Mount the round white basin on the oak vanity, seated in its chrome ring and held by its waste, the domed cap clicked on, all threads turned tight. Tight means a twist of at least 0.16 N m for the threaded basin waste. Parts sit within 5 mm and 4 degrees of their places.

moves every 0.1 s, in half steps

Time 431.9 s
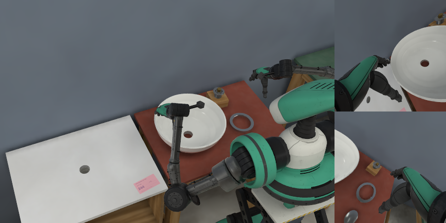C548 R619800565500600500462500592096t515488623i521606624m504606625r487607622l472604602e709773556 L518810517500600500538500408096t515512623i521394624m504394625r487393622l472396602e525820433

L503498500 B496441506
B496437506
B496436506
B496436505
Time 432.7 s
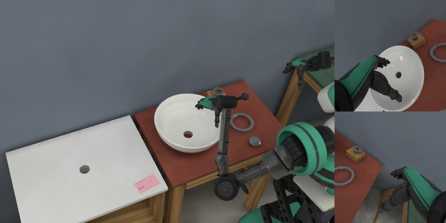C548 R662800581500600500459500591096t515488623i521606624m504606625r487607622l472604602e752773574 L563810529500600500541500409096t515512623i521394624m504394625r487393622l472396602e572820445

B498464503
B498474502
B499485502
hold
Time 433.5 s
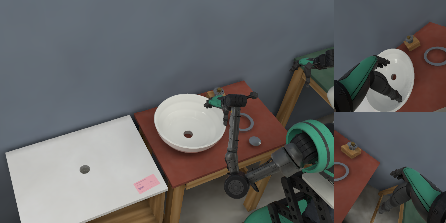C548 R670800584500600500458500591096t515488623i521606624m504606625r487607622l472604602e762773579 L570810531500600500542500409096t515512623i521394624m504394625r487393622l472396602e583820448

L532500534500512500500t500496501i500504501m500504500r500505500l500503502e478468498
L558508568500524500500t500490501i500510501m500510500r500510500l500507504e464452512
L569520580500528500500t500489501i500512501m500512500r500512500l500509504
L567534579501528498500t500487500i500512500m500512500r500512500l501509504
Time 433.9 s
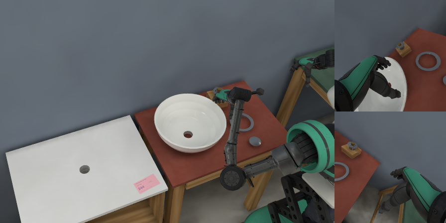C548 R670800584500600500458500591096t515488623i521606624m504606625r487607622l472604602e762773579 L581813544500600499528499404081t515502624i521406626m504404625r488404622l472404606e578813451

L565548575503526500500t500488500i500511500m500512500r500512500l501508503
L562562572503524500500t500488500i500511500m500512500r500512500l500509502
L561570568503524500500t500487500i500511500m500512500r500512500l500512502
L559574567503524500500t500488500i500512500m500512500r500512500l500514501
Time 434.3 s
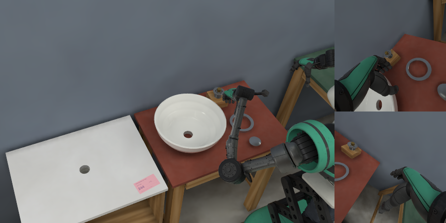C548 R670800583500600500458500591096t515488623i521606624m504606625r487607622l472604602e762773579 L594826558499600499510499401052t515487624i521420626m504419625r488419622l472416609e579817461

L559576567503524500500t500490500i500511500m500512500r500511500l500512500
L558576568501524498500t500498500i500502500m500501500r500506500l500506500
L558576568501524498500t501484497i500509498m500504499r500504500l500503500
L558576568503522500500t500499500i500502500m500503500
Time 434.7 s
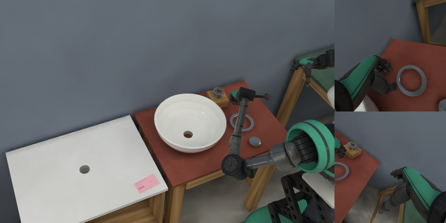C548 R670800584500600500458500591096t515488623i521606624m504606625r487607622l472604602e762773579 L605842572500600499493499400032t516475624i521429625m504426625r488428622l472426609e585824471

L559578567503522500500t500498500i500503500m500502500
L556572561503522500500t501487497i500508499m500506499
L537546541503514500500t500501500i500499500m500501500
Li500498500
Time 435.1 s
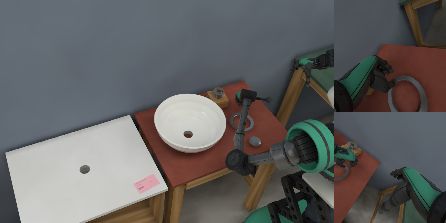C548 R670800584500600500458500591096t515488623i521606624m504606625r487607622l472604602e762773579 L614853582500600499482499402023t516470623i521433625m504431625r488429622l472426610e591828480

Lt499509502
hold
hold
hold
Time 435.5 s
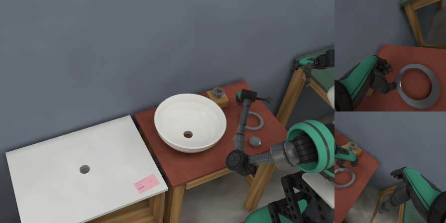C548 R670800584500600500458500591096t515488623i521606624m504606625r487607622l472604602e762773579 L614853582500600500482500402032t515477624i521429625m504430625r488429622l472426610e592829479

L529502509500496500500
L554502516500492500500
L548502514
hold
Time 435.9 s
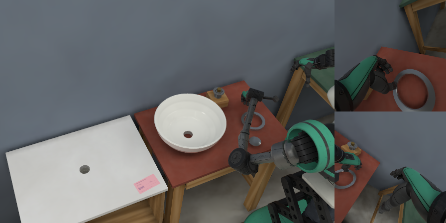C548 R670800584500600500458500591096t515488623i521606624m504606625r487607622l472604602e762773579 L622854584500600500485500401032t515477624i521429625m504430625r488429622l472426610e595830483

L502498501
hold
L504498501500498500500
L521500507500492500500
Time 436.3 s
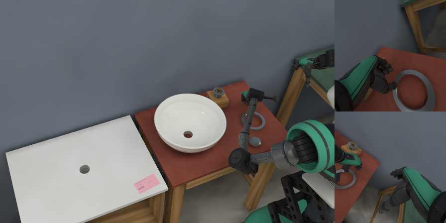C548 R670800584500600500458500591096t515488623i521606624m504606625r487607622l472604602e762773579 L623854585500600500486500401032t515477624i521429625m504430625r488429622l472426610e595831483

L538500511500486500500
L529500509
L513498503
hold
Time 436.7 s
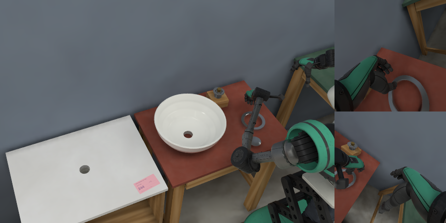C548 R670800584500600500458500591096t515488623i521606624m504606625r487607622l472604602e762773579 L627854586500600500492500400032t515477624i521429625m504430625r488429622l472426610e598832486

hold
L500504500
L500526500
L500552500
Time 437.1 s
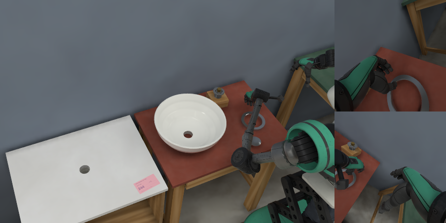C548 R670800584500600500458500591096t515488623i521606624m504606625r487607622l472604602e762773579 L627857586500600500492500400032t515477624i521429625m504430625r488429622l472426610e598832485

L500564500
L500558500t500496500i500502500m500503500r500503500l500502500
L501536498t500494500i500504500m500505500r500505500l500504500
Lr500505500l500504500
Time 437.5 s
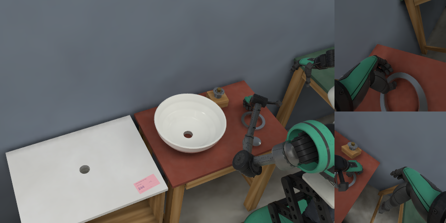C548 R670799583500600500458500591096t515488623i521606624m504606625r487607622l472604602e762773579 L627865586500600500492500400028t514476624i521432625m504433625r488432622l472429610e600834483

L498516499i500504500m500505500r500505500l500505500
L499512502t501495500i500504500m500505500r500505500l500505500
L499510502t501495500i500504500m500505500r500505500l500505500
L500508500t501493500i500504500m500505500r500505500l500506500
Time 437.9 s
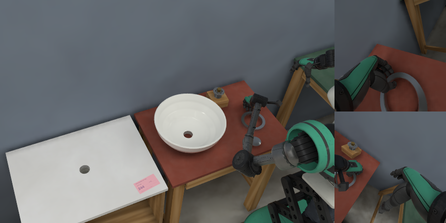C548 R670800583500600500458500591096t515488623i521606624m504606625r487607622l472604602e762773579 L627864586500600500492500400022t514475625i521437625m504439625r488438622l472435610e600834483

L498506499t501492499i500504500m500505500r500505500l500506500
Lt501491499i500504500m500505500r500505500l500506500
L499504502t501490499i500504500m500505500r500505500l500506500
Li500504500m500500499r500505500l500506500
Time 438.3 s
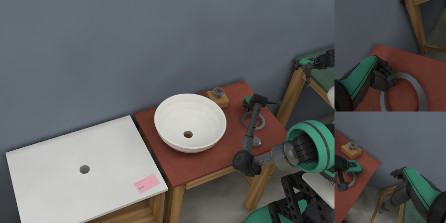C548 R670800583500600500458500591096t515488623i521606624m504606625r487607622l472604602e762773579 L627864586500600500492500400012t515470625i521441625m504444626r488444622l472442610e600834483

Lt500498499i500504500r500505500l501506500
Lt500498499i500505500m500499500r500504500
L500506500t501491498i500502499m500502500r500502500l500501499
Lt502482495i500505497m500505499
Lt503474492i499509496m500506498
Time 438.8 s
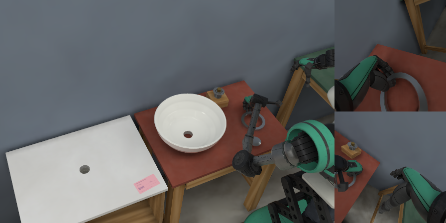C548 R670800583500600500458500591096t515488623i521606624m504606625r487607622l472604602e762773579 L627864586500600500492500400011t515469625i521443625m504444625r488448622l472447609e600834483

Li499510496m500506498
Li499511496m501507497
Lt502478492i499512495
Lr500501499
hold
L497494500
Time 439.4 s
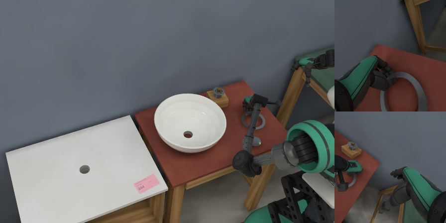C548 R670800583500600500458500591096t515488623i521606624m504606625r487607622l472604602e762773579 L627865586500600500492500400009t515467625i520443625m505443625r487448621l472446609e600834483

L488464495r501503499
L474428491502502501500
L462408484500506500500
L453406479500508500500
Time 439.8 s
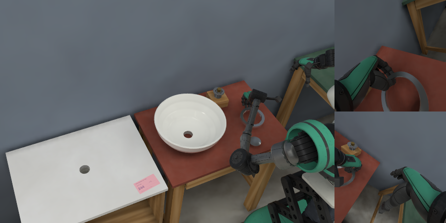C548 R670800584500600500458500591096t515488623i521606624m504606625r487607622l472604602e762773579 L623853584500600500490500400009t516467625i520442625m505444625r488450621l472446609e596831483

L445410478500510500500
L441412477500510500500
L439412476498510499500
L438412475498510499500
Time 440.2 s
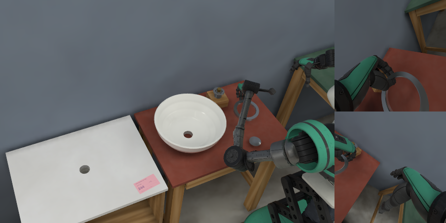C548 R670800584500600500458500591096t515488623i521606624m504606625r487607622l472604602e762773579 L611835580500600501483501401009t516467625i520443625m505444625r488450621l472446609e588824482

L438414475499510502500
L439422476499510502500
L462450484
L485480493
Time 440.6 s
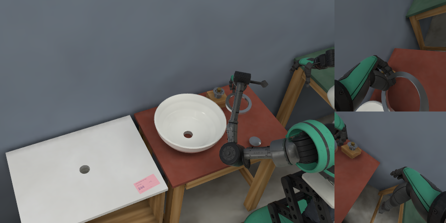C548 R670800584500600500458500591096t515488623i521606624m504606625r487607622l472604602e762773579 L600820575500600501477501403009t516467625i520443625m505444625r488450621l472446609e583817482

hold
Lt500478492r499500500
hold
B500504500
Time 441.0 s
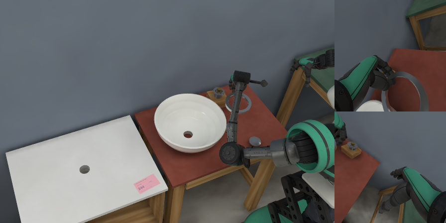C548 R670800584500600500458500591096t515488623i521606624m504606625r487607622l472604602e762773579 L600820575500600501477500403009t515467625i520443625m505444625r487450621l472446609e583817482

B500511500
B501519500
L494500498 B501527500
B501535501
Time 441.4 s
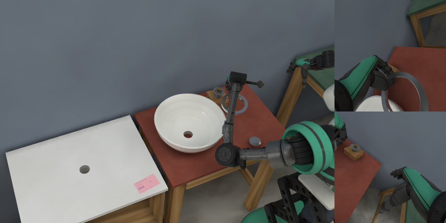C548 R664800581500600500458500591096t515488623i521606624m504606625r487607622l472604602e755773576 L594820573499600500477500403009t515467625i520443625m505444625r487450621l472446609e576817480

B501542501
B501548500
B501554500
B501559501
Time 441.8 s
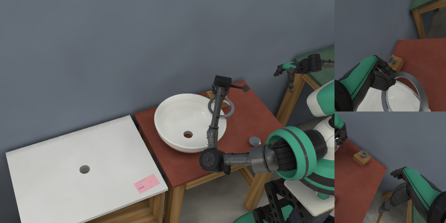C548 R646800573500600500458500591096t515488623i521606624m504606625r487607622l472604602e737773569 L576820565499600500478500403009t515467625i520443625m505444625r487450621l472446609e558817472

B502563501
B502566500
B502568500
B502569501
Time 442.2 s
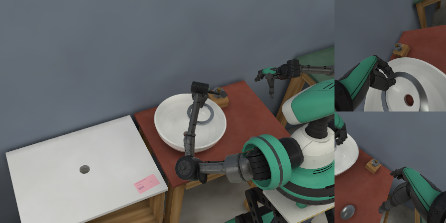C548 R621800563500600500458500591096t515488623i521606624m504606625r487607622l472604602e713773558 L551820554500600500478500403009t515467625i520443625m505444625r487450621l472446609e534817461

B502570501
B502569501
B502567501
B502564501
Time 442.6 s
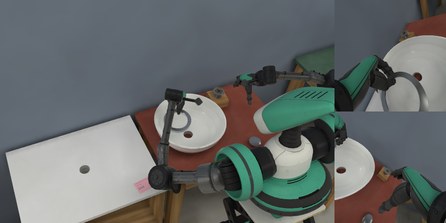C548 R594800552500600500458500591096t515488623i521606624m504606625r487607622l472604602e686773548 L524820543500600501478501402009t515467625i520443625m505444625r487450621l472446609e508817450

B501560500
B501555500
Lt499478492i500511496m500507496 B501550501
B502544501
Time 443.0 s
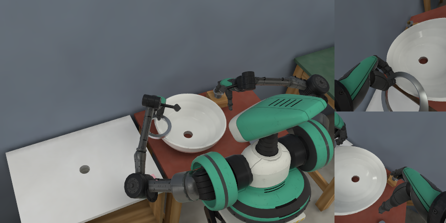C548 R573800542500600500458500591096t515488623i521606624m504606625r487607622l472604602e665773538 L503820533500600501478501402009t515467625i520443625m505444625r487450621l472446609e486817440

B501537500
B501529500
B500521500
B500513500
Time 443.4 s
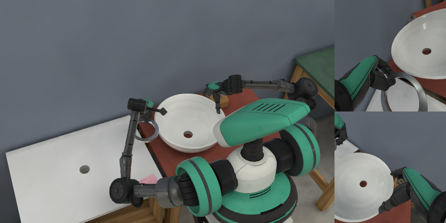C548 R560800537500600500457500591096t515488623i521606624m504606625r487607622l472604602e653773533 L491820528500600501478501402009t515467625i521443625m504444625r487449621l472446609e475817435

hold
hold
hold
hold
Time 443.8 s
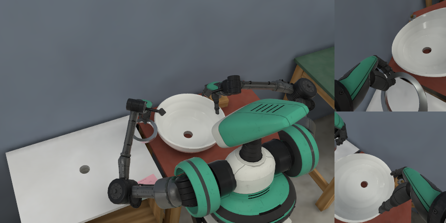C548 R560800537500600500458500591096t515488623i521606624m504606625r487607622l472604602e652773533 L490820528500600500478500402009t515467625i521443625m504444625r487449621l472446609e473817435

hold
Lr501502499
hold
hold
